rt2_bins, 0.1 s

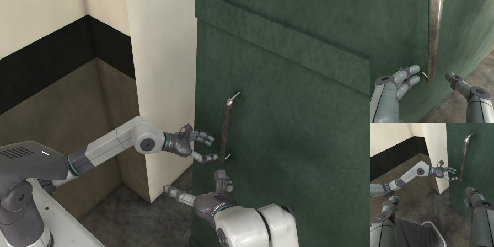R 362 -92 1262, 41 73 -55, 78 -59 -19, 126, tips 0 -75 146, 12 74 147, -12 74 147. L 622 57 1046, 71 -58 -41, -63 -78 0, 50, tips 0 34 145, 12 -33 147, -12 -33 147. Camera -39 -384 2014, 52 44 -73, 65 -76 0

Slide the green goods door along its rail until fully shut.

0 128 128 128 128 128 128 0 128 128 128 128 128 128 128 128 128 134 123 124 128 127 132 171 128 127 128 128 130 128 128 130 128
